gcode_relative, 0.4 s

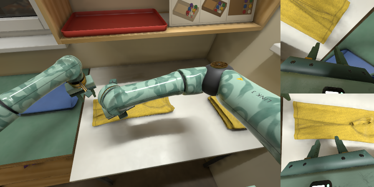R 474 28 857, 41 0 -91, 31 -94 14, 49. L 587 189 848, 16 2 -99, -36 93 -5, 49. Base. Head -9 49. Camera 165 -11 1318, 65 -10 -75, -15 -99 0

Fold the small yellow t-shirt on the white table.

T1 G91 G1 X2.0 Y66.3 Z-15.7 A5.0 B-1.6 C-10.3 S45.8
T2 G91 G1 X10.3 Y-13.4 Z-10.9 A2.1 B-0.6 C-11.9 S46.1
